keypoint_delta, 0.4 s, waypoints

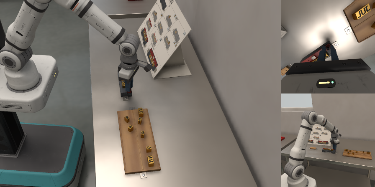R -26 907 972, 0 100 0, -38 0 -93, 16. Base. Camera 955, 2 70 72, 100 -3 0

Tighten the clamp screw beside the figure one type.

R500504500494500485506500515 B500500500
